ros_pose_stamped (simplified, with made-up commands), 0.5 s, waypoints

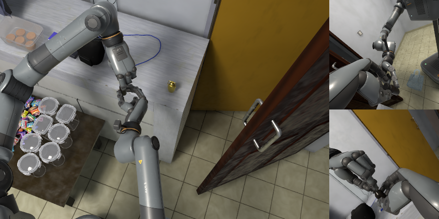R 514 387 1026, -17 96 -20, 99 17 0, 15, tips 17 29 123, 25 61 125, 6 60 124, -14 42 57. L 514 398 1070, 0 -8 -100, -10 99 -8, 12, tips 17 -27 123, 25 -66 125, 6 -44 66, -13 -42 59. Camera 393 -96 1904, 22 37 -90, 90 -43 4
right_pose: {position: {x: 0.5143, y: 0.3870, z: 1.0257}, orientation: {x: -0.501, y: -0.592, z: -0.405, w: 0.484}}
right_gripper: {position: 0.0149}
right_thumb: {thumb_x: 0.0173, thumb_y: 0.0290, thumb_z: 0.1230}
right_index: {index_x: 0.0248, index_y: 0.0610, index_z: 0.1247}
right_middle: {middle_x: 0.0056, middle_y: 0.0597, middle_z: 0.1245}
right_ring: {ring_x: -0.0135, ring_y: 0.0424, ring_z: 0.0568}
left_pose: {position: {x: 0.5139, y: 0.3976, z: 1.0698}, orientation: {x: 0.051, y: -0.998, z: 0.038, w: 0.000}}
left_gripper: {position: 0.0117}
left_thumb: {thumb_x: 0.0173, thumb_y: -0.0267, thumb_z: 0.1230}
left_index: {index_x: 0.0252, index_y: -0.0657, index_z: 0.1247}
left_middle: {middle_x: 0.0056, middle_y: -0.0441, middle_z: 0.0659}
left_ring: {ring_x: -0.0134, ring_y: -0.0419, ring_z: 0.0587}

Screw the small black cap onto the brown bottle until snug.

right_pose: {position: {x: 0.5141, y: 0.3871, z: 1.0257}, orientation: {x: -0.501, y: -0.592, z: -0.406, w: 0.484}}
right_gripper: {position: 0.0002}
right_thumb: {thumb_x: 0.0243, thumb_y: 0.0709, thumb_z: 0.1010}
right_index: {index_x: 0.0228, index_y: 0.0372, index_z: 0.1138}
right_middle: {middle_x: 0.0056, middle_y: 0.0398, middle_z: 0.1131}
right_ring: {ring_x: -0.0133, ring_y: 0.0418, ring_z: 0.0573}
left_pose: {position: {x: 0.5124, y: 0.4010, z: 1.0702}, orientation: {x: 0.441, y: -0.897, z: 0.035, w: 0.015}}
left_gripper: {position: 0.0118}
left_thumb: {thumb_x: 0.0173, thumb_y: -0.0269, thumb_z: 0.1230}
left_index: {index_x: 0.0251, index_y: -0.0662, index_z: 0.1247}
left_middle: {middle_x: 0.0056, middle_y: -0.0441, middle_z: 0.0748}
left_ring: {ring_x: -0.0134, ring_y: -0.0407, ring_z: 0.0658}
